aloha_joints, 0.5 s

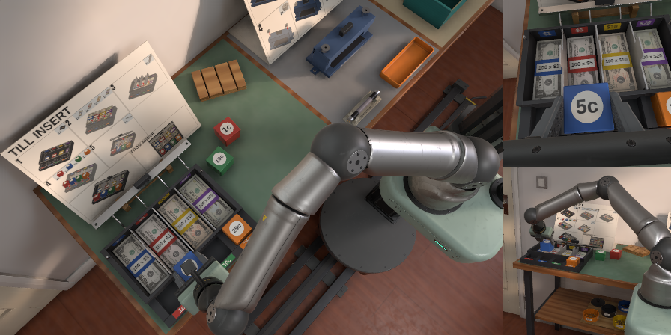R joints 42 57 47 80 -85 77 -62, 634 -298 119, 0 -65 -76, -100 1 0, 57. Torso joints 521. Base. Camera 590 -143 1038, -24 -23 -94, -70 71 1
[0.733, 1.001, 0.826, 1.397, -1.476, 1.344, -1.079, 0.52, 0.521, 0.000, 0.000, 0.000]

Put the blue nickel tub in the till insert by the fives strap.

[0.718, 1.011, 0.826, 1.372, -1.481, 1.347, -1.095, 0.42, 0.521, 0.000, 0.000, 0.000]
